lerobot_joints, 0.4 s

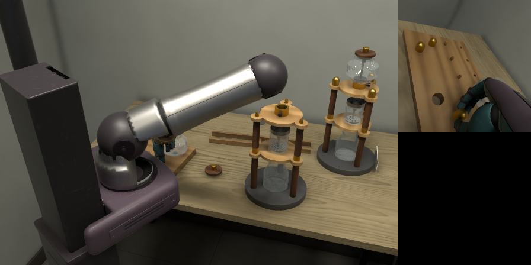R joints 31 72 58 140 32 -37 -102, 305 210 72, 0 0 -100, 48 88 0, 15, tips 16 29 124, 23 60 125, 6 59 126, -10 40 60, -21 40 55. Torso joints 672. Base. Camera -327 -701 848, 56 64 -52, 74 -68 -3
{"j1.pos": 31.4, "j2.pos": 71.6, "j3.pos": 58.1, "j4.pos": 139.5, "j5.pos": 32.0, "j6.pos": -37.2, "j7.pos": -101.9, "grip.pos": 16, "thumb_x.pos": 15.7, "thumb_y.pos": 29.2, "thumb_z.pos": 124.3, "index_x.pos": 23.3, "index_y.pos": 59.7, "index_z.pos": 125.5, "middle_x.pos": 6.4, "middle_y.pos": 58.7, "middle_z.pos": 125.7, "ring_x.pos": -9.5, "ring_y.pos": 40.0, "ring_z.pos": 60.3, "little_x.pos": -21.0, "little_y.pos": 39.6, "little_z.pos": 54.7, "t1.pos": 671.6, "forward.pos": 0.0, "left.pos": 0.0, "turn_left.pos": 0.0}

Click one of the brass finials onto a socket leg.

{"j1.pos": 31.6, "j2.pos": 70.7, "j3.pos": 58.7, "j4.pos": 139.8, "j5.pos": 32.8, "j6.pos": -36.8, "j7.pos": -101.9, "grip.pos": 0, "thumb_x.pos": 15.4, "thumb_y.pos": 37.9, "thumb_z.pos": 122.4, "index_x.pos": 23.0, "index_y.pos": 56.2, "index_z.pos": 123.8, "middle_x.pos": 6.4, "middle_y.pos": 54.0, "middle_z.pos": 124.3, "ring_x.pos": -9.6, "ring_y.pos": 40.1, "ring_z.pos": 58.1, "little_x.pos": -21.1, "little_y.pos": 40.7, "little_z.pos": 52.0, "t1.pos": 671.5, "forward.pos": 0.0, "left.pos": 0.0, "turn_left.pos": 0.0}
